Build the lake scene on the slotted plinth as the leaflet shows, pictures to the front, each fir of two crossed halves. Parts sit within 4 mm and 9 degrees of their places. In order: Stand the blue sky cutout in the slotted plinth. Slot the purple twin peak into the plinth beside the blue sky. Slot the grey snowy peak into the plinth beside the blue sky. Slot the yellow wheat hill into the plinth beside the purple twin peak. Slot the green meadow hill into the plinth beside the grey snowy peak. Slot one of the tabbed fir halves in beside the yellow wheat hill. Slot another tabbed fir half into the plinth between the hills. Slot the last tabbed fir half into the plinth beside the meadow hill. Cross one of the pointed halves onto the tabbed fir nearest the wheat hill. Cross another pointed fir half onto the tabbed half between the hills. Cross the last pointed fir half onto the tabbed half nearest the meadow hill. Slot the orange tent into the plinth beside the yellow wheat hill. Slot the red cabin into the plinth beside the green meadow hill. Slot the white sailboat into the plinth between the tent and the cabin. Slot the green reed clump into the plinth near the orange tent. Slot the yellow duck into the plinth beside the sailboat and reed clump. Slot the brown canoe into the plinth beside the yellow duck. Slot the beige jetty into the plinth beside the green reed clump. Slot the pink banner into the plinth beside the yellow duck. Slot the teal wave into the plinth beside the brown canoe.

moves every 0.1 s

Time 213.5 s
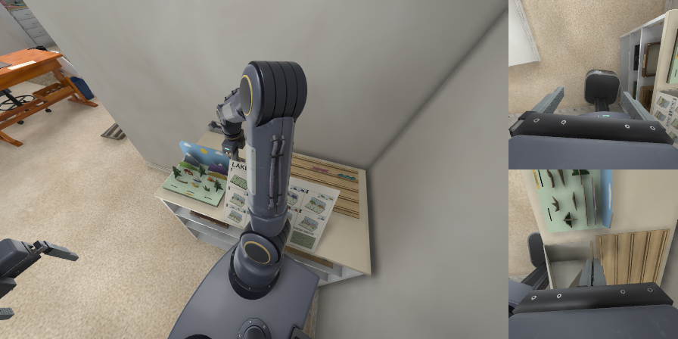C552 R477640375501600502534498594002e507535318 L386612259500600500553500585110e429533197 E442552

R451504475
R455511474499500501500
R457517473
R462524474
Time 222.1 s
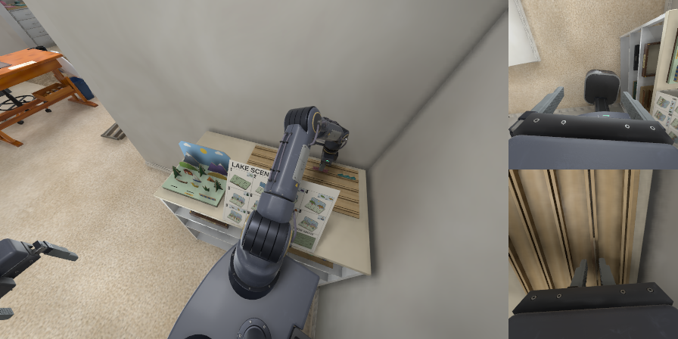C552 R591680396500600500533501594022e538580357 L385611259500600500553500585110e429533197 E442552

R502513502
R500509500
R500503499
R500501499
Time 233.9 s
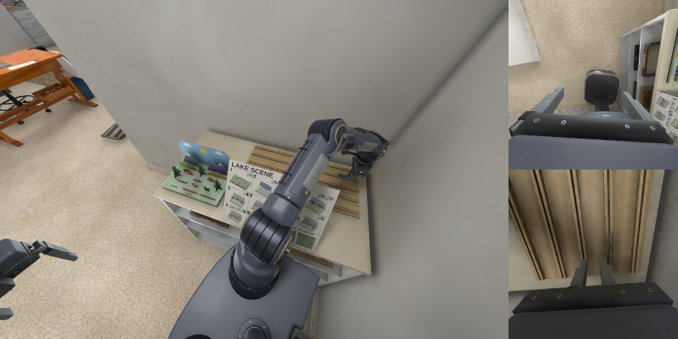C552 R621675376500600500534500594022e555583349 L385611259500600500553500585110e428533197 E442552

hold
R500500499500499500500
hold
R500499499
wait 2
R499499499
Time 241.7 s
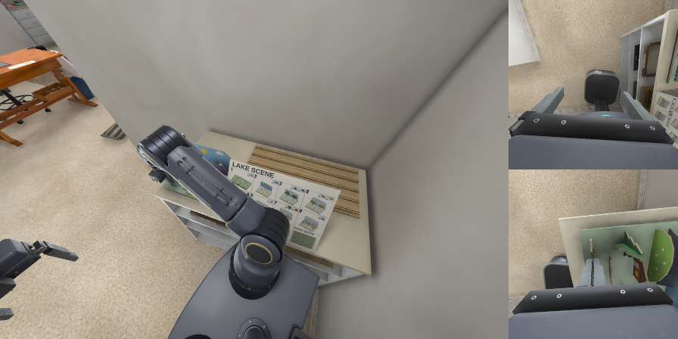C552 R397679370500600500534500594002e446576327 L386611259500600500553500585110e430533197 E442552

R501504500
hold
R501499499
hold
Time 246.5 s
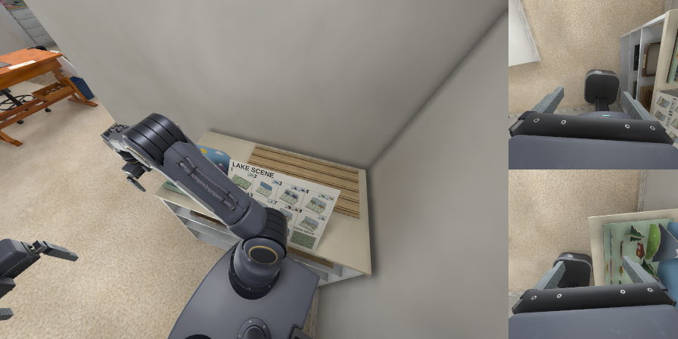C552 R392651356500600500534500594110e451560316 L386611259500600500553500585110e430533197 E442552

done
